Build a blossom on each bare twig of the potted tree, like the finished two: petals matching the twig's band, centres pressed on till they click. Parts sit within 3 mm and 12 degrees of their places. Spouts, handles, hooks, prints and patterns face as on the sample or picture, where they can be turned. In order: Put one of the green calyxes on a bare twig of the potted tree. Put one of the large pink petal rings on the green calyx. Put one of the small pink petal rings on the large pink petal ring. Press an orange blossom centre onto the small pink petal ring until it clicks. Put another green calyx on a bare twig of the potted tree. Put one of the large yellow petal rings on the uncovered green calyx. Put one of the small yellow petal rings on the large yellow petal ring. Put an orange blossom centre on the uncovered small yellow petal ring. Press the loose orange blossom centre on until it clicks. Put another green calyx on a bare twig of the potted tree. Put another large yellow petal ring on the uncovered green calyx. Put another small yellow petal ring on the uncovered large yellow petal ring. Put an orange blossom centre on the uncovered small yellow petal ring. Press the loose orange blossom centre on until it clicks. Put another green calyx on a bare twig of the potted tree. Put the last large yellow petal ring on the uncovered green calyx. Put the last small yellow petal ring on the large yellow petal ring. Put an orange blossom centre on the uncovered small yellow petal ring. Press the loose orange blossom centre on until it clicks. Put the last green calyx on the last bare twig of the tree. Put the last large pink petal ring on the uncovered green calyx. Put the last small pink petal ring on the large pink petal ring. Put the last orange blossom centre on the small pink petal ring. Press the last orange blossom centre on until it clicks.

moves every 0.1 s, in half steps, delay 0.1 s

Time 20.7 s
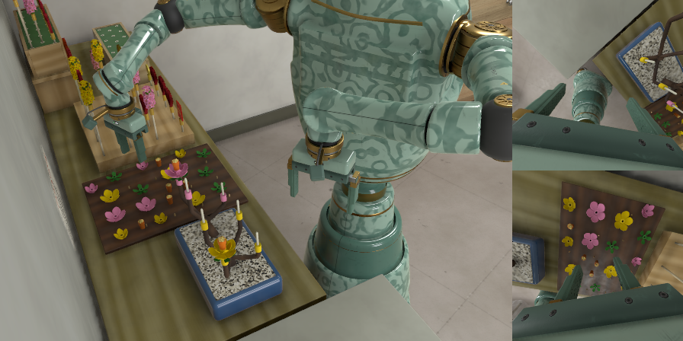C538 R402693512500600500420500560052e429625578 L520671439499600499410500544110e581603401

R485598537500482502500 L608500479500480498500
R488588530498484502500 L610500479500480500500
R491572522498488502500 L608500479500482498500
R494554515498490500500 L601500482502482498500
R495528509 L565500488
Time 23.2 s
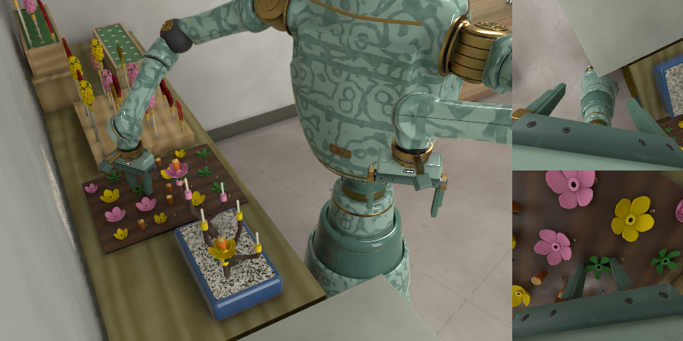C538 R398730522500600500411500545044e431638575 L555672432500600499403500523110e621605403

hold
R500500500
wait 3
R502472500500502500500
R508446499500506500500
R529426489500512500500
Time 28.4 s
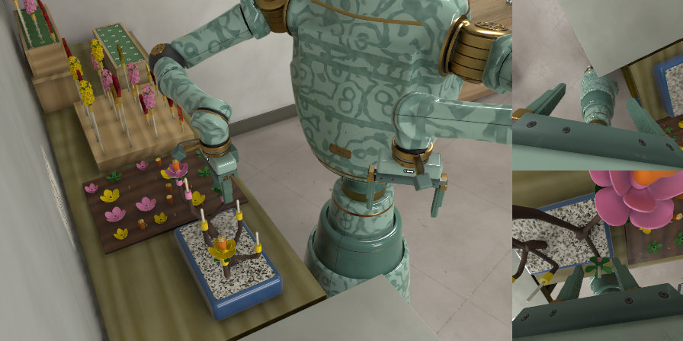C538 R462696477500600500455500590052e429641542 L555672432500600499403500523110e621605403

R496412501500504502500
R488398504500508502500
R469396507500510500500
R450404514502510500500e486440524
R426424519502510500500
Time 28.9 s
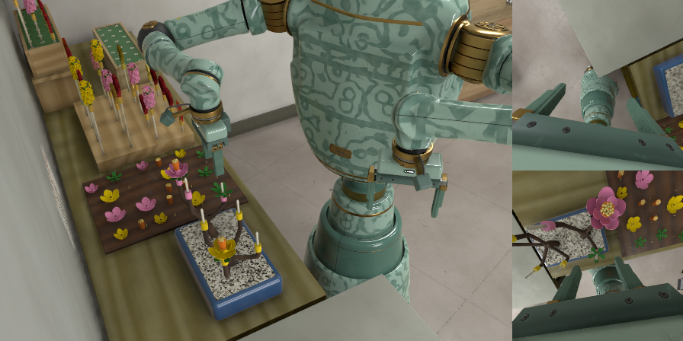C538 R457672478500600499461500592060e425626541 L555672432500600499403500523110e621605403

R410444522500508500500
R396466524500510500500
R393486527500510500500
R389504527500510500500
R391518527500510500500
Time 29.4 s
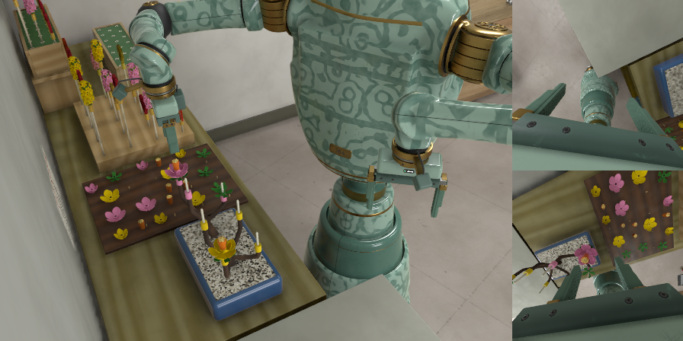C538 R433662484500600500469501595060e423619554 L555672432500600499403500523110e621605403

R395532526500510502500
R398540524500510502500
R400552523500510502500
R404558523500508502500
R410568522500508502500
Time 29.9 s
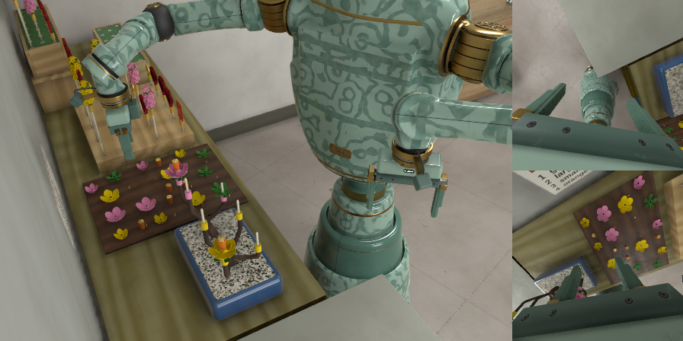C538 R406672491501600500477500597060e424622560 L555672432500600499403500523110e621605403

R418576519500510502500
R430588517500510502500
R442596515498510502500
R459604510499510504500
R477608506501508504500
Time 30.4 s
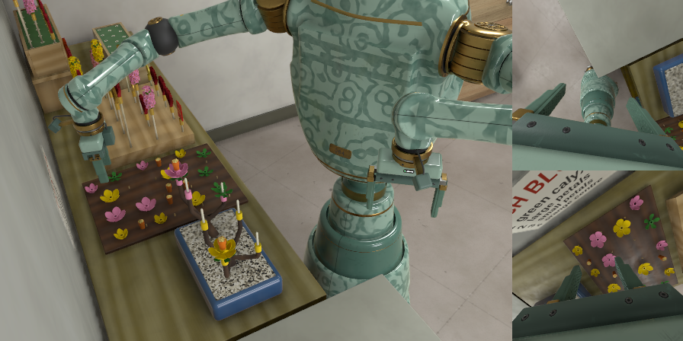C538 R387693496501600500486500599060e425630557 L555672432500600499403500523110e621605403

R490608502500506502500
R498600498
R502582498
R504560499
R504534499
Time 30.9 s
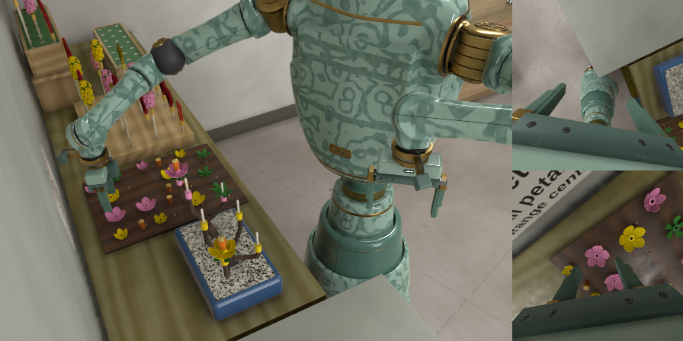C538 R384717496501600500489500599060e428641550 L555672432500600499403500523110e621605403

hold
hold
hold
R500518502500502500500
R500538502
R502542500
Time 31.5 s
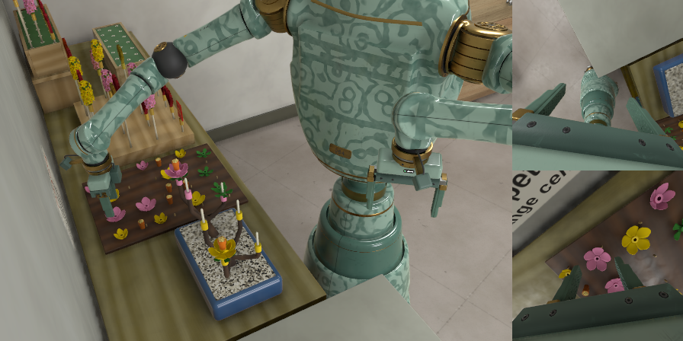C538 R385721496500600500490500599060e430644548 L555672432500600499403500523110e621605403

R502532498
R502518500
hold
hold
R498498500500500502497
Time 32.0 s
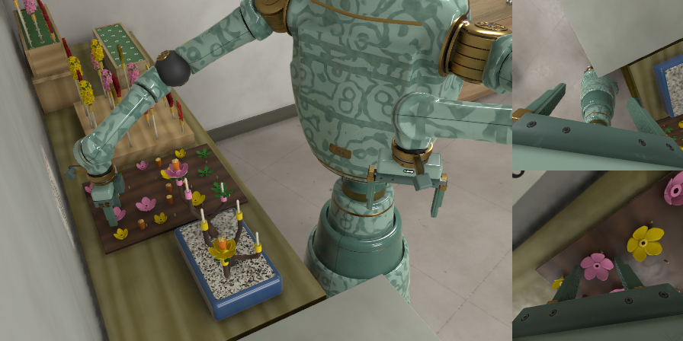C538 R385728496500600500490500600060e431647545 L555672432500600499403500523110e621605403

hold
R500498500500500500497
hold
R500498502500500500497
hold
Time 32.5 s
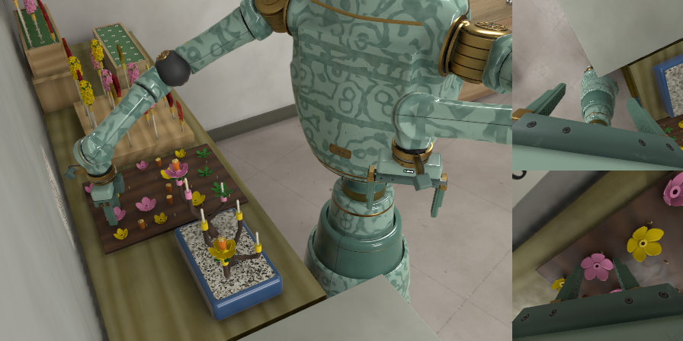C538 R385728496500600500490500600054e431647545 L555672432500600499403500523110e621605403

R500500502500500500497
hold
hold
hold
R504472499
R510442502500496500500
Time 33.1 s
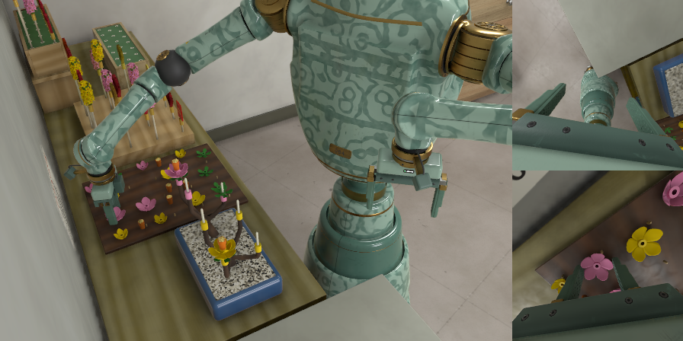C538 R385728496500600500490500600052e431647545 L555672432500600499403500523110e621605403

R534422511500492500500
R564420521500490500500
R587422527500490498500
R595428526500488498500
R598432521500488498500
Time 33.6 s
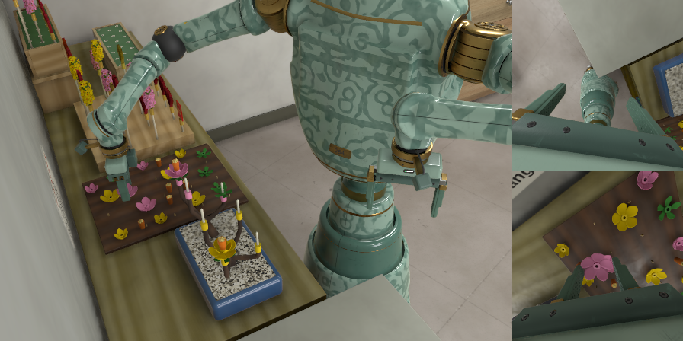C538 R398709500499600500483500599052e428638562 L555672432500600499403500523110e621605403

R600434519502488498500
R602436517502488498500
R603438510502488498500
R606440504501488496500
R605444498501488496500
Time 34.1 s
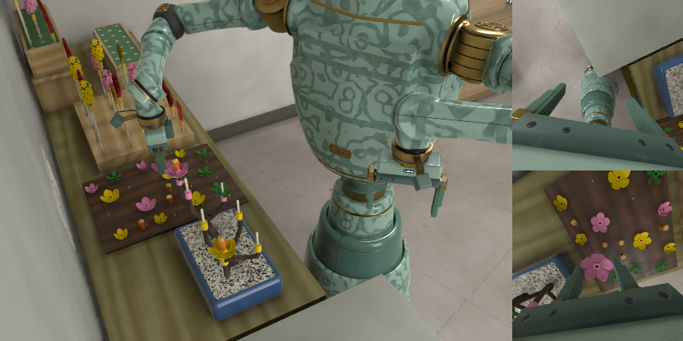C538 R424692504498600500473500596052e428628575 L555672432500600499403500523110e621605403

R605448486500488498500
R603452474500488498500
R600460452502488498500
R589470434502488498500
R564486415500488500500
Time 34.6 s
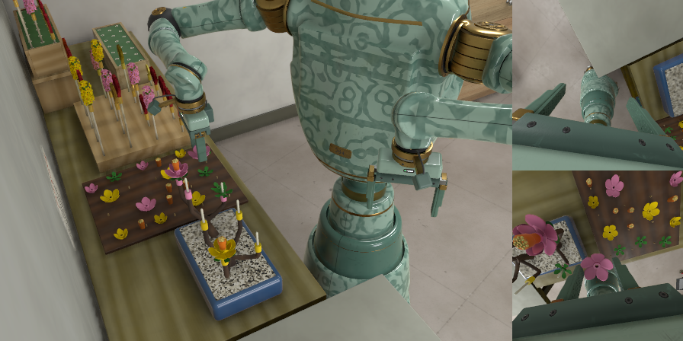C538 R450680496499600500463500593052e426628567 L555672432500600499403500523110e621605403

R539502413500490500500
R521510424500492498500
R507510442500494498500
R501506469
R500502490
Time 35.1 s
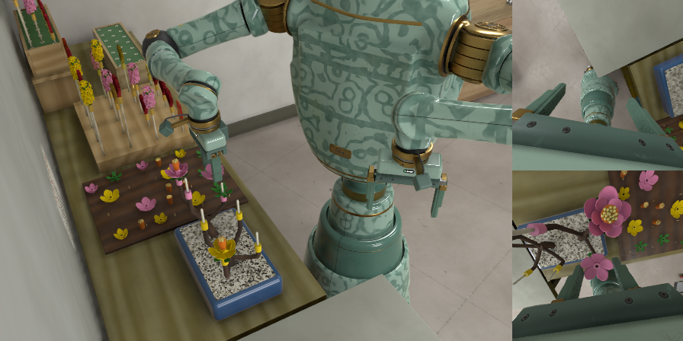C538 R457681478500600501456500590052e426633543 L555672432500600499403500523110e621605403

hold
hold
R513504504
R525510504
R523512505
R513512504
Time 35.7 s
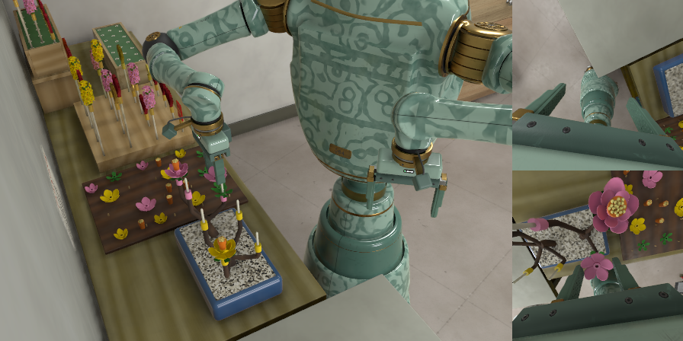C538 R460682478500600500456500590052e426634542 L555672432500600499403500523110e621605403

R507510503
R502510502
R500510500
R500514500
R500522500e507522503
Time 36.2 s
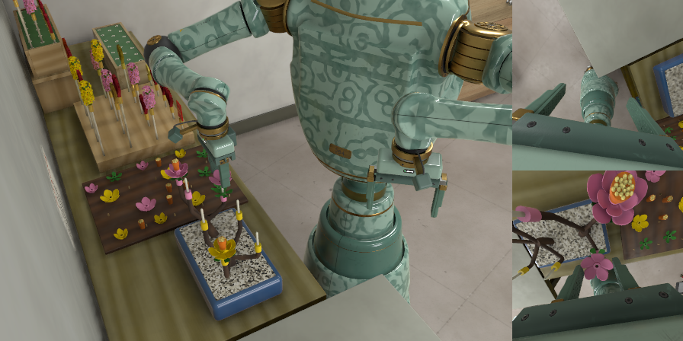C538 R461685478500600500456500590052e427636541 L555672432500600499403500523110e621605403

R500532500
R502530502
R502522500500500500509
R500512500
hold
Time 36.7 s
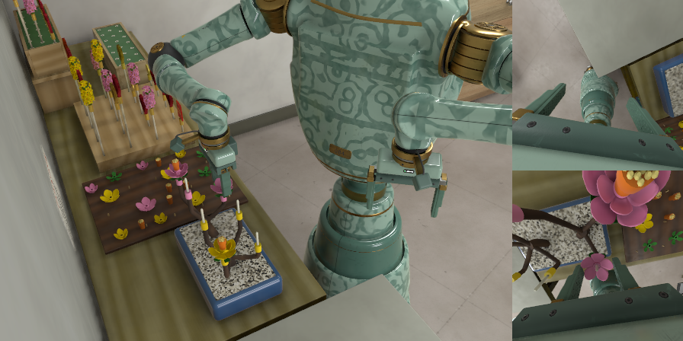C538 R461692478500600500456500590057e429641542 L555672432500600499403500523110e621605403

hold
hold
hold
R500472502
R498442502498498502500
R492412503499496504500
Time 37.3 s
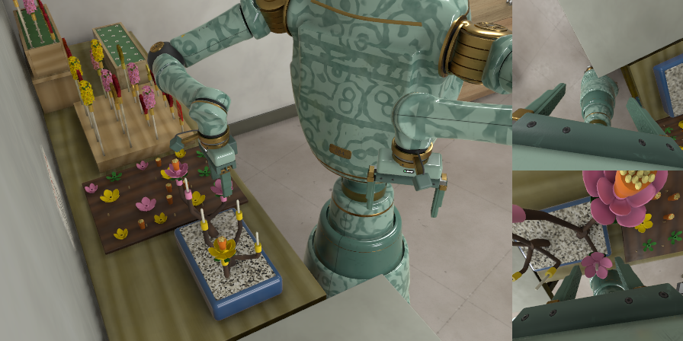C538 R461689478500600500456500590061e428640542 L555672432500600499403500523110e621605403

R485398506499494504481
R466396515498494502500
R447406524498492502500e487444536
R425432536500492502500
R409460542501494504500
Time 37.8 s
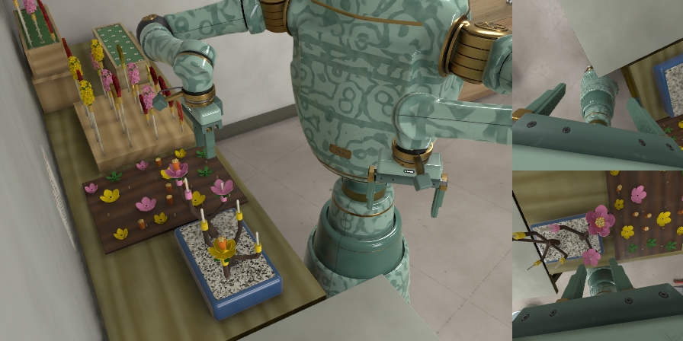C538 R453665482497600498450501587042e424624546 L555672432500600499403500523110e621605403

R400488546499494504500
R398508546497494505500
R400526548499494504500
R402536545499494504500
R405542543499492504500
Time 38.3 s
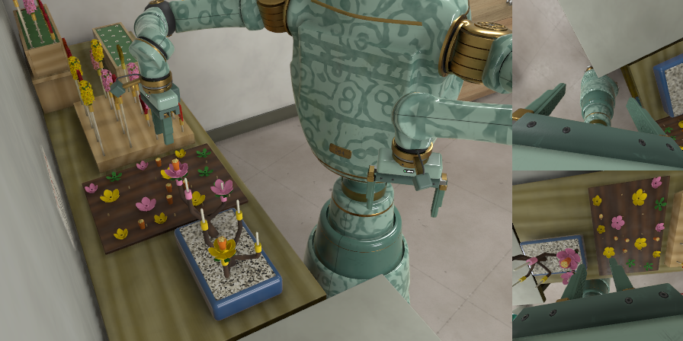C538 R427665494494600496446500584042e425622565 L555672432500600499403500523110e621605403

R407548543497492505500
R409554542497494505500
R409558542497494505500
R411562540497494505500
R415564539497492505500
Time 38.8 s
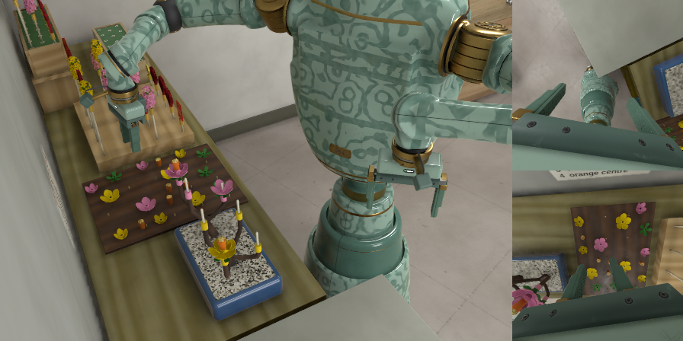C538 R403678505492600494440500580042e428624577 L555672432500600499403500523110e621605403

R417566539497492505500
R417568537497494505500
R420572535497494505500
R422574534497494505500
R424578534497494505500
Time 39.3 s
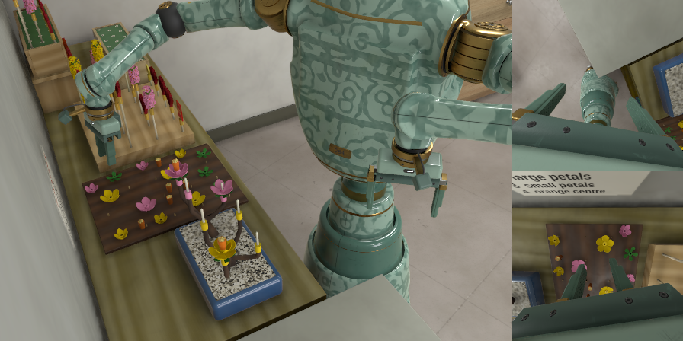C538 R381696515490599491435500576042e429628577 L555672432500600499403500523110e621605403

R426578534497494505500
R432576531497494505500
R441572525499494504500
R454562517499496504500
R469546511499496504500
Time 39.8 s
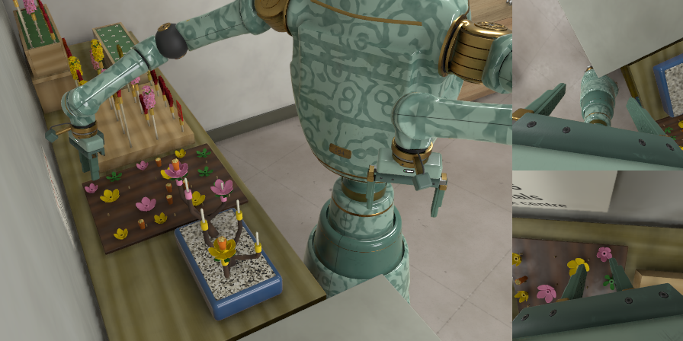C538 R364715523489599488431501572042e429639567 L555672432500600499403500523110e621605403

R484526504
hold
hold
hold
hold
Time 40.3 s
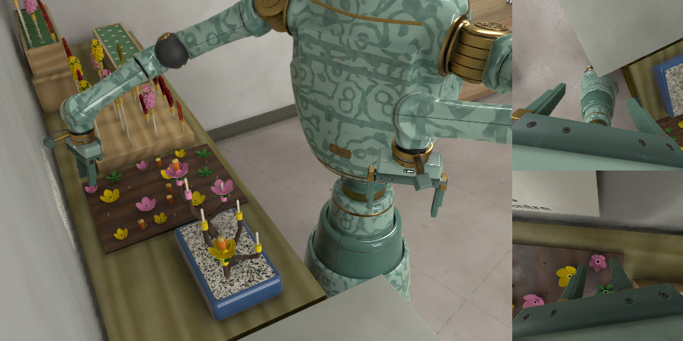C538 R361720524487598488430500572042e430642561 L555672432500600499403500523110e621605403

hold
R502520500
R502538500
R502542498500502500500
R502532498
R502518500500500500500
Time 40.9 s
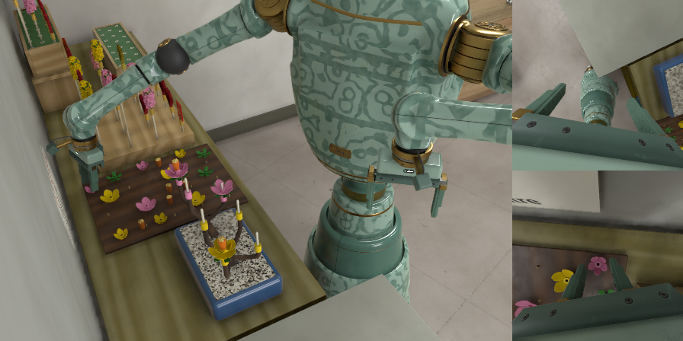C538 R361726524487598488431500572042e430645556 L555672432500600499403500523110e621605403

hold
hold
R500498500500500500497
hold
R500498500500500500497
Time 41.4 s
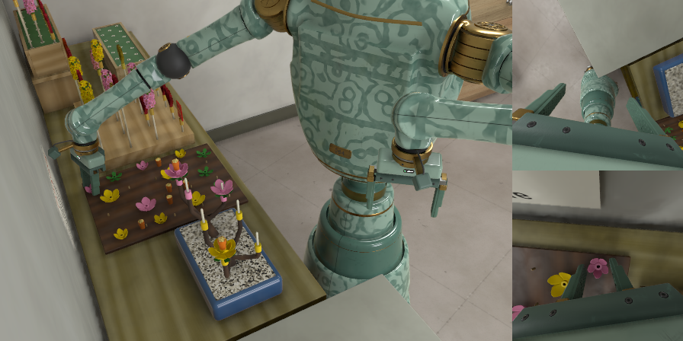C538 R361728524487598488430500572039e431646554 L555672432500600499403500523110e621605403

hold
R500500500500500500497
hold
R500500500500500500497
hold
